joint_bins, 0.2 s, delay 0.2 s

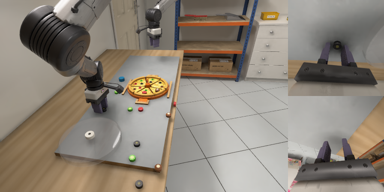R joints -5 69 -51 126 35 -65 19, 208 -341 127, 0 0 -100, 64 -77 0, 35. L joints 38 47 -96 101 40 -58 67, 315 241 33, 0 0 -100, 7 100 0, 34. Torso joints 581. Base. Camera -70 800 495, 26 -80 -54, -96 -27 -6

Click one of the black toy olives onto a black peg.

128 128 128 128 128 128 128 95 128 128 128 128 128 128 128 32 128 128 128 128
